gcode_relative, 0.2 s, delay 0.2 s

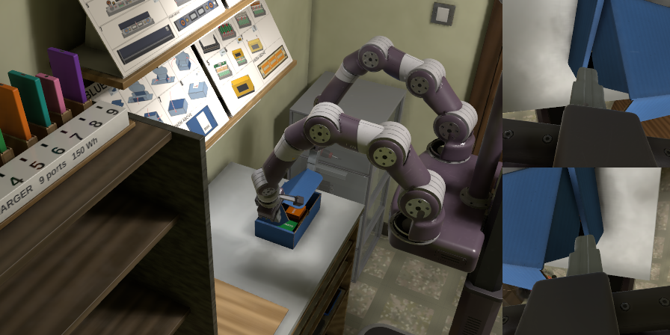R 485 -139 145, 1 39 -92, -2 -92 -39, 0. L 480 150 145, 2 -39 -92, 4 -92 39, 0. Base. Camera -89 1360 1347, 38 -70 -60, -88 -47 -1

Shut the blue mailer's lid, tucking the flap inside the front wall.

T1 G91 G1 X-0.5 Y-1.3 Z10.7 A-1.5 B-1.5 C3.3 S0.0
T2 G91 G1 X2.9 Y-4.7 Z-9.3 A1.7 B0.1 C-0.5 S0.0
